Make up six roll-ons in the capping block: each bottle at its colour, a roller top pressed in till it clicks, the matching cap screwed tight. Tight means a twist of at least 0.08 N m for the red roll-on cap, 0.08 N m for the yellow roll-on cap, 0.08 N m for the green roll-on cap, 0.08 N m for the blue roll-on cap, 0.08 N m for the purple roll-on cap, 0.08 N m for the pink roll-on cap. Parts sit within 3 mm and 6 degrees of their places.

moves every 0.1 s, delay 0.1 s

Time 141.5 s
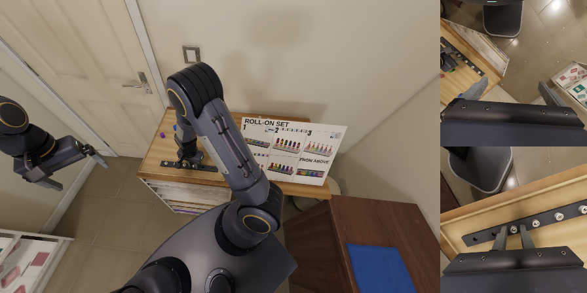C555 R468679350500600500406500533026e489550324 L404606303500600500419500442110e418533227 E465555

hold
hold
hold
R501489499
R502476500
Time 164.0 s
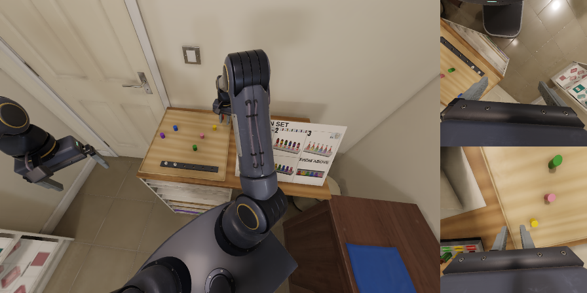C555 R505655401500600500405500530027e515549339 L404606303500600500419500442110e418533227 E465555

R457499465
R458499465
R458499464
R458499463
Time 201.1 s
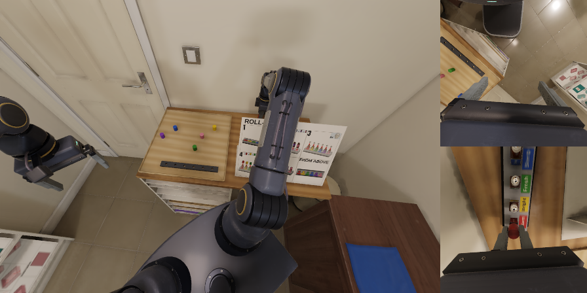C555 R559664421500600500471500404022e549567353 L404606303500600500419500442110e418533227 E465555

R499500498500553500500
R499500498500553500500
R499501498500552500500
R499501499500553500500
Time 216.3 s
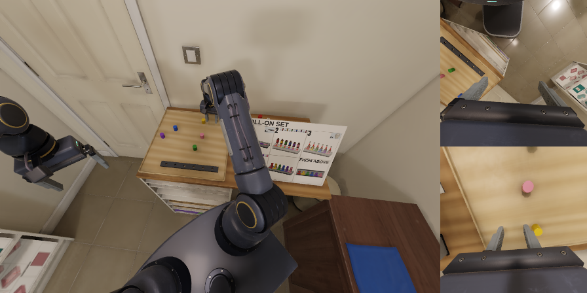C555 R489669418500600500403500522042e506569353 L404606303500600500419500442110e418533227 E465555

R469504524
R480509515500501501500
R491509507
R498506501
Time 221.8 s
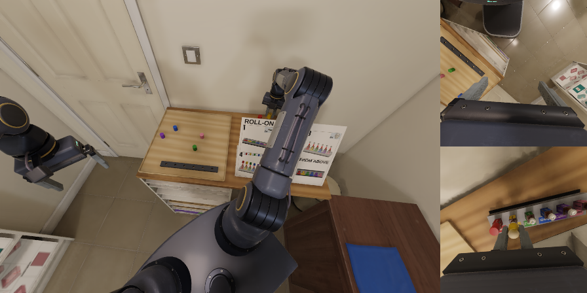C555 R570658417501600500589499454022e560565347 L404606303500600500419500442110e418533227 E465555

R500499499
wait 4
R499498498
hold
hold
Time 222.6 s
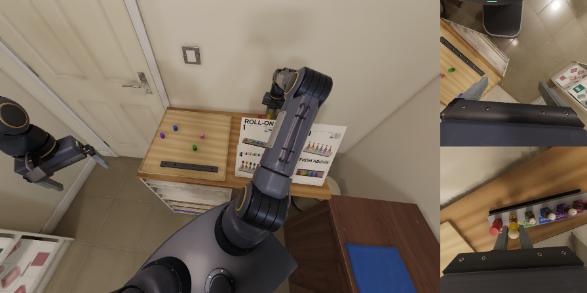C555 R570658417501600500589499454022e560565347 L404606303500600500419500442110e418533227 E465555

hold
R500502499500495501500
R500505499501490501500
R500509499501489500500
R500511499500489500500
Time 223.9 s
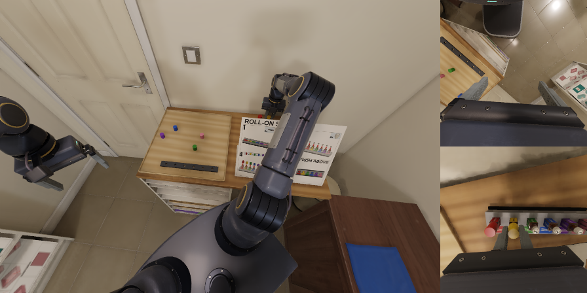C555 R570664417500600500598500478022e564569348 L404606303500600500419500442110e418533227 E465555

R500500499500534500500
R500500499500545500500
R500500499500552500500
R500500499500554499500
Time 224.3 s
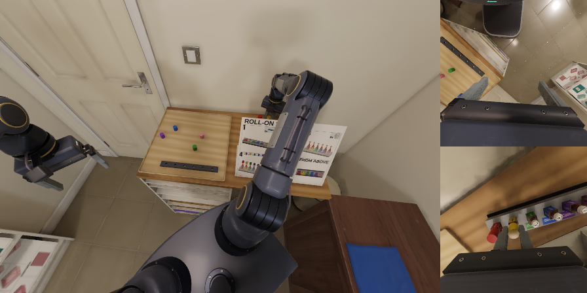C555 R570663417500600500585500447022e562568349 L404606303500600500419500442110e418533227 E465555

R500500499500553499500
R500501499500553500500
R500500499500553500500
R500500499500552500500
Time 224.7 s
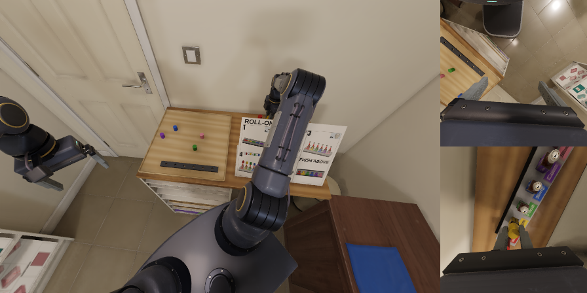C555 R570664417500600500521500402022e557567350 L404606303500600500419500442110e418533227 E465555

R500501499500554500500
R500501499500554500500
R500501499500553500500
R500501499500553500500
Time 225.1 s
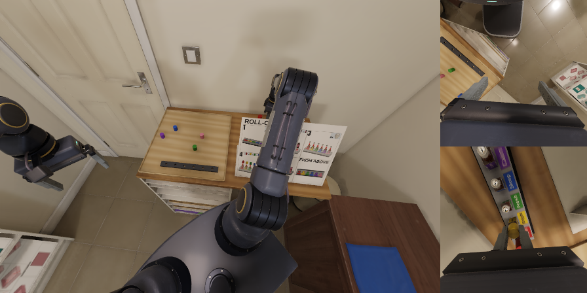C555 R570664417500600500445500416022e553566351 L404606303500600500419500442110e418533227 E465555

R500501499500553500500
R500501499500554500500
R500501499500552500500
R500501499500552500500
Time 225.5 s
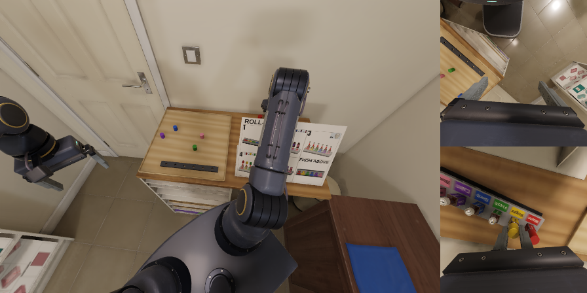C555 R570664417500600500400500491022e548566353 L404606303500600500419500442110e418533227 E465555

R500500499500553500500
R500500498500554500500
R500501498500553500500
R500501499500553500500
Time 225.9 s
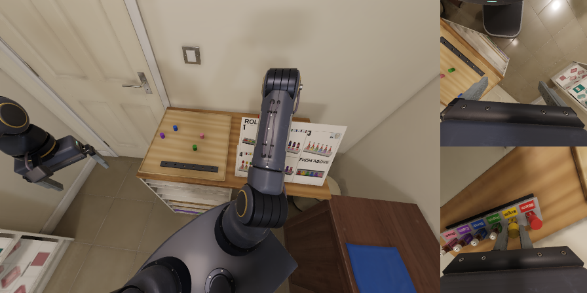C555 R570664417500600500423500564022e543567354 L404606303500600500419500442110e418533227 E465555

R500500499500552500500
R500501499500553500500
R500501499500553500500e484507506
R500501499500553500500
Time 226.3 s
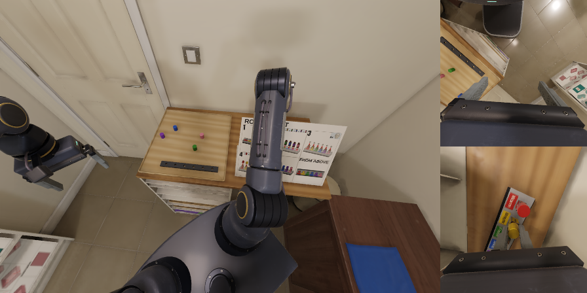C555 R570664417500600500493500600022e539568356 L404606303500600500419500442110e418533227 E465555

R500501499500554500500
R500501499500552500500
R500501499500553500500
R500501499500554499500
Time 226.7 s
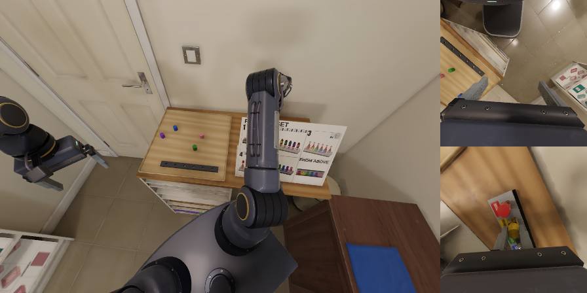C555 R570664417499600500565500576022e533570358 L404606303500600500419500442110e418533227 E465555

R500501499500554499500
R500501499500553500500
R500501499500550500500
R500500499500539500500
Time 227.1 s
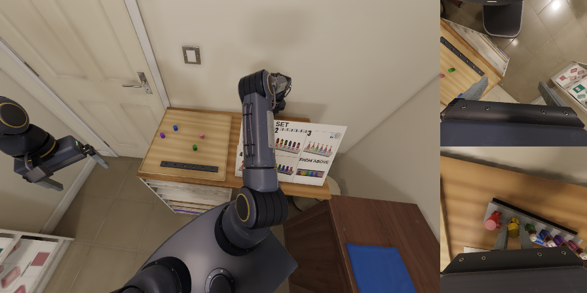C555 R570664417500600500600500506022e529573359 L404606303500600500419500442110e418533227 E465555

R500500499500525500510
R500500499500512500508
hold
hold
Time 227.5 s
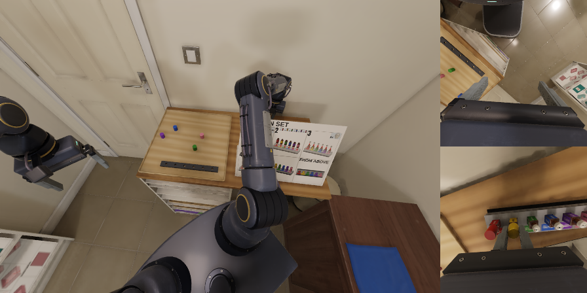C555 R570664417500600500594500465029e526575360 L404606303500600500419500442110e418533227 E465555

R500499499
hold
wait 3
R500498499500483500500
R500497499500464500500
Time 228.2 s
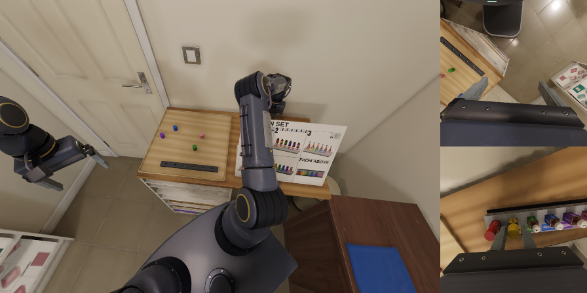C555 R570665417500600500594500465030e526575360 L404606303500600500419500442110e418533227 E465555

R500498499501454500500
R500498498501450500500
R500499498500449500500e507496498
R500499499500449500500
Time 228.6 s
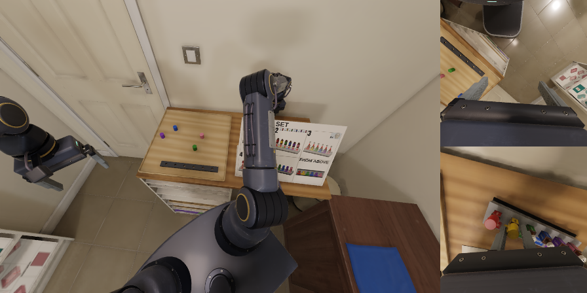C555 R570664417500600500596500529030e530572358 L404606303500600500419500442110e418533227 E465555

R500499499500448500500
R500498499500448500500
R500498499500449500500
R500499498500448500500
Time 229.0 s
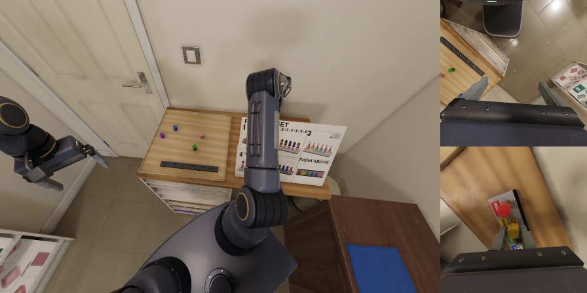C555 R570664417500600500547500588030e534570357 L404606303500600500419500442110e418533227 E465555

R499499499500447500500
R499499499500447500500
R500499499500448500500
R501498498500448500500
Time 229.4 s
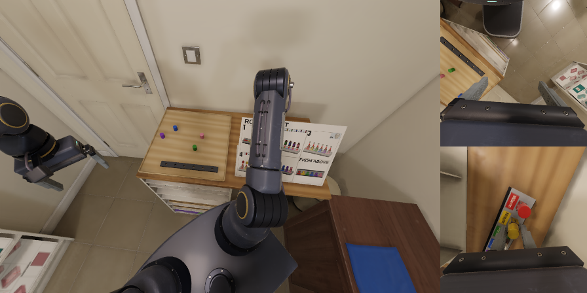C555 R570664417500600500470500595030e539568356 L404606303500600500419500442110e418533227 E465555

R500499498500448501500
R499499498500447501500
R500498499501448500500
R500499499501449500500
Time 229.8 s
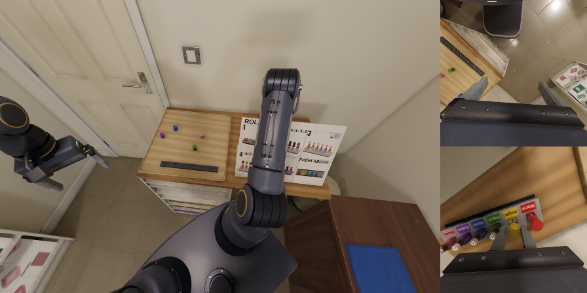C555 R570664417500600500411500545030e545567354 L404606303500600500419500442110e418533227 E465555

R500499499500448500500
R500499499500447500500
R499498499500448500500
R499499498500449500500
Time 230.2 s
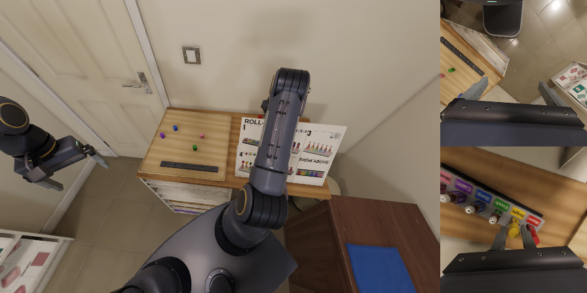C555 R570664417500600500405500467030e550566352 L404606303500600500419500442110e418533227 E465555

R500499498500448500500
R500499499501448500500
R500499499501448500500
R500499498500448500500
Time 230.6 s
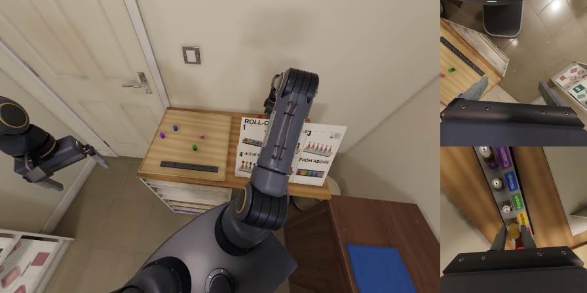C555 R570664417500600500447500415030e555567351 L404606303500600500419500442110e418533227 E465555

R500498499500448500500e506502498
R500498499500447500500
R500499498500447500500
R500499499501448500500
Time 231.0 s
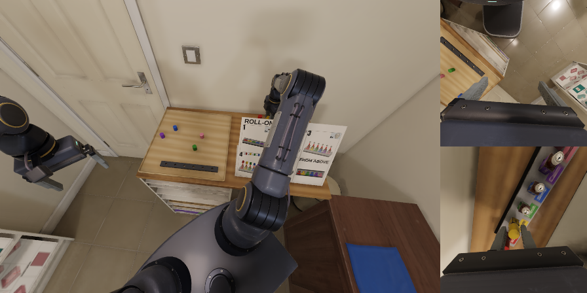C555 R570664417500600499534500406030e558567350 L404606303500600500419500442110e418533227 E465555

R500499499501447500500
R499499499500451500500
R499499498500462500500
R500499499500476500485
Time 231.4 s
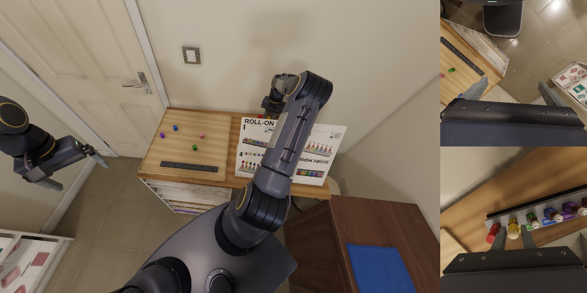C555 R570664417500600500590500457030e562568349 L404606303500600500419500442110e418533227 E465555

R500498499500488500500
hold
hold
hold
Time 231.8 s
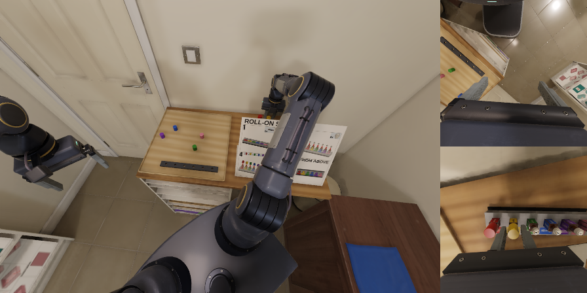C555 R570664417500600500598500478030e564569348 L404606303500600500419500442110e418533227 E465555

hold
hold
R500499498500500500493
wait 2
R499500499500518500500
R499500499500536500500
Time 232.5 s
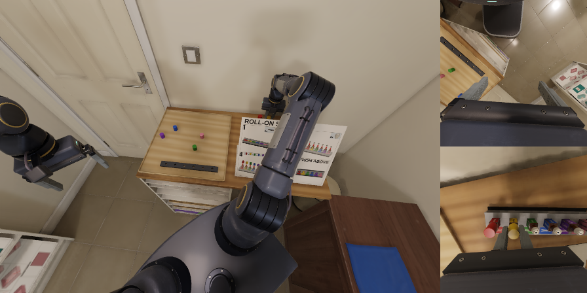C555 R570664417500600500597500475022e564569348 L404606303500600500419500442110e418533227 E465555

R499500499500547500500
R500500499501550500500
R500500499501551500500
R499500499500552500500
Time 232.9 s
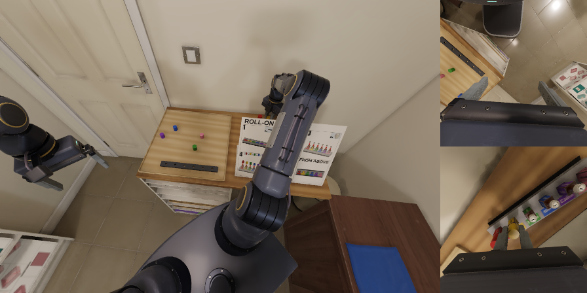C555 R570664417500600500558500418022e560568349 L404606303500600500419500442110e418533227 E465555

R499500499500553500500
R500500499500553500500
R500500499501552500500
R500500499501552500500
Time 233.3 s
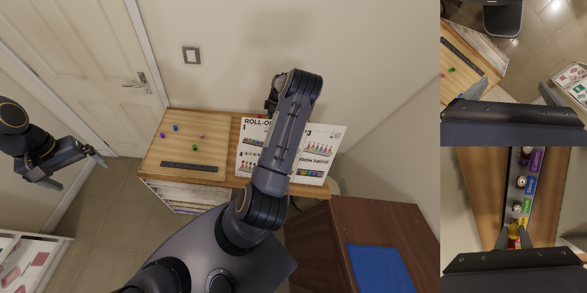C555 R570664417500600499481499402022e556567351 L404606303500600500419500442110e418533227 E465555

R500500500500552500500
R500500500500553499500
R500500500500553499500
R500500499501553499500
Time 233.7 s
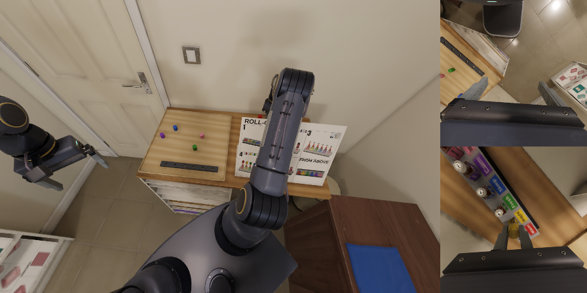C555 R570664417500600499423499436022e552566352 L404606303500600500419500442110e418533227 E465555

R500500499501553500500
R501500500500552500500
R501500500500552500500
R500500499500553499500
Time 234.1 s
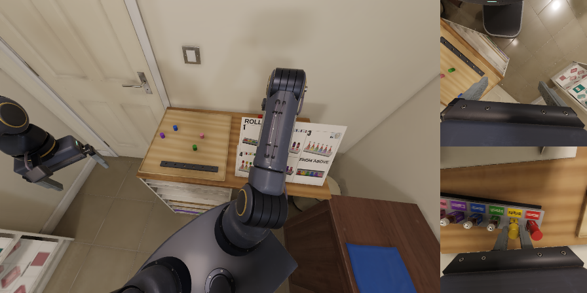C555 R570664417499600500401499511022e547567353 L404606303500600500419500442110e418533227 E465555

R500500499500553499500
R500500499500552500500
R501500499500553500500e485504505
R501500499500552499500
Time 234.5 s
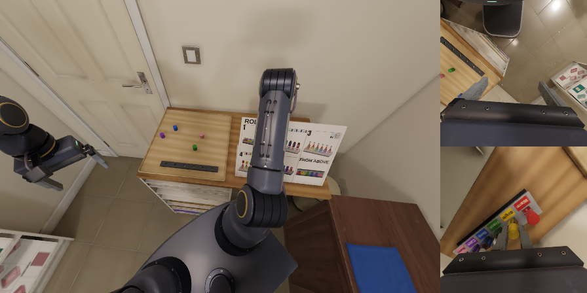C555 R570664417499600500446500584022e542567355 L404606303500600500419500442110e418533227 E465555

R500500499500552499500
R500500499500553500500
R500500498500552500500
R500500498500553500500
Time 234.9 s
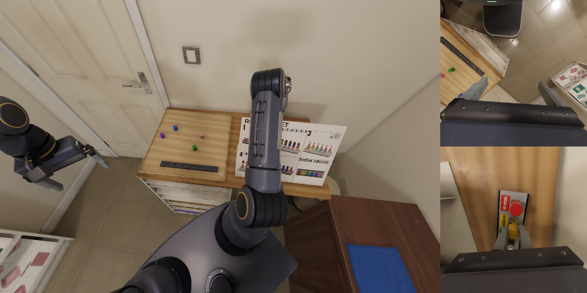C555 R570665417499600500522500597022e537569357 L404606303500600500419500442110e418533227 E465555

R500500498500553500500
R500500499500553500500
R500500499500552500500
R500500499500553500500
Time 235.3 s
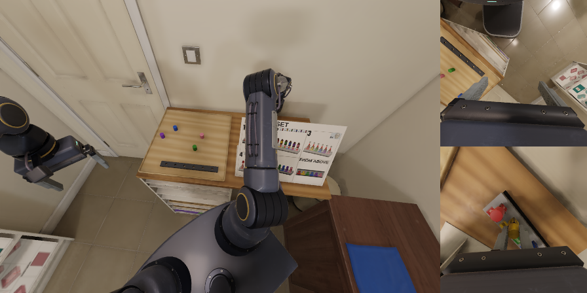C555 R570665417500600500579500561022e532571358 L404606303500600500419500442110e418533227 E465555

R500500499500552500500
R500500499500549500500
R499500499500538500500
R499500499500525500500
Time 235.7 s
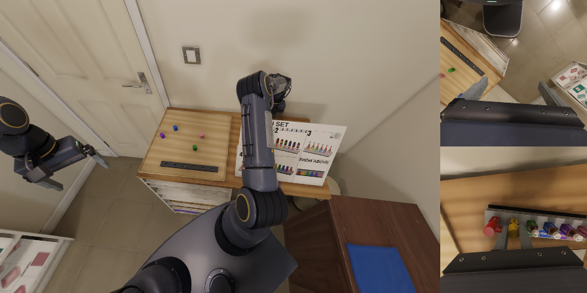C555 R570665417500600500598500480022e528574360 L404606303500600500419500442110e418533227 E465555

R500500499500513500500
hold
hold
R500500498500501500510
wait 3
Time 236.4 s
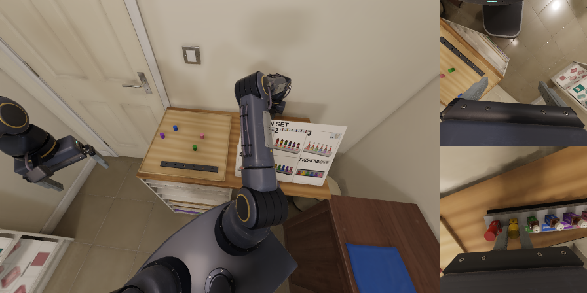C555 R570665417500600500594500465023e526575360 L404606303500600500419500442110e418533227 E465555

hold
R500499499
R500497499
R500488499e496497498
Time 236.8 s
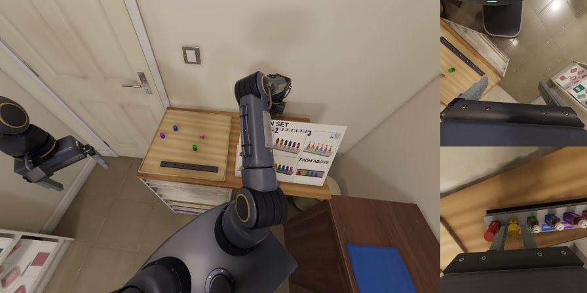C555 R570665417500600500593500465033e526575360 L404606303500600500419500442110e418533227 E465555

R497477499500498500509
R484473497500489500500
R469475495500479500500
R455485492500467500500
